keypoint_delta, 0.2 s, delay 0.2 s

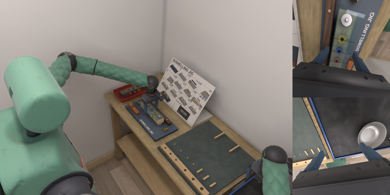R 498 1011 598, 0 100 0, 53 0 -85, 110. L 37 1117 1212, 0 100 0, -84 0 -55, 72. Camera 1210, 0 65 76, 100 -1 0

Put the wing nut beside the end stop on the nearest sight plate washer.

R500500500500500500500500500 L484463525518499493482499507
